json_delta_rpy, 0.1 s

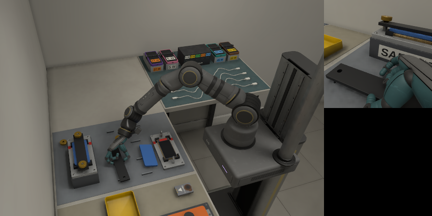R 572 -76 14, -3 62 -79, 100 6 1, 27, tips 13 12 91, 13 67 91, 5 36 62. Base. Camera 691 717 988, -27 -72 -64, -95 32 4

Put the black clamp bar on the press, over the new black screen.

{"arm": {"grip": 0.28, "thumb": {"thumb_x": -0.1, "thumb_y": 5.0, "thumb_z": 0.6}, "index": {"index_x": 0.1, "index_y": -5.2, "index_z": 0.0}}}
